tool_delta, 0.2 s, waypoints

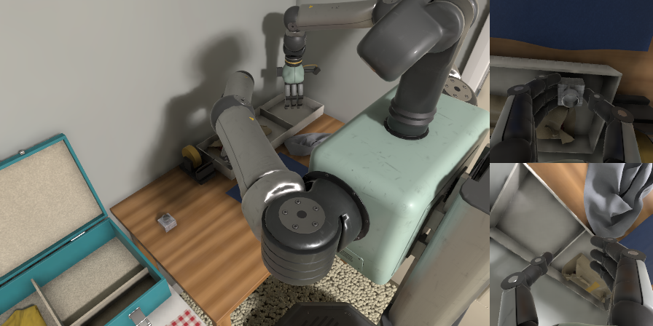R 153 747 1123, 1 100 -1, 7 -1 -100, 59, tips 0 -39 145, 23 38 146, 0 38 146, -23 38 146. L -55 850 913, 0 100 -1, -70 -1 -71, 35, tips 0 26 144, 23 -25 146, 0 -27 146, -23 -27 146. Base. Camera 886, -2 69 72, 100 3 0

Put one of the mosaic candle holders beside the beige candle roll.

R500500500500500500499t500500500i500500500m500500500r500500500 L500500505500500500485t500490497i500504499m500507499r500506499 B500500500
